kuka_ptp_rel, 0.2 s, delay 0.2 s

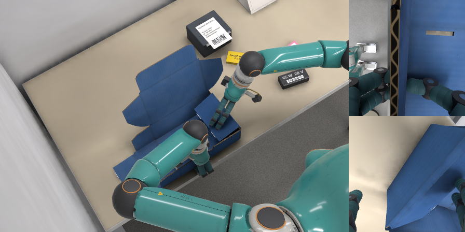R joints 82 31 -59 90 -110 77 124, 512 52 870, 13 33 -93, -61 77 19, 126, tips 0 -75 146, 12 76 146, -12 74 147. L joints 89 67 -91 116 -101 67 72, 414 212 800, 1 0 -100, 100 3 1, 0, tips 0 6 127, 12 -9 128, -12 -9 128. Torso joints 451. Base. Camera -159 493 2315, 44 -18 -88, -52 -85 -9

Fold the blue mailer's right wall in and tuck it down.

R: PTP_REL {A1 0.45, A2 -1.65, A3 0.03, A4 -2.75, A5 1.59, A6 2.87, A7 5.71}
R: GRIP(116.9)
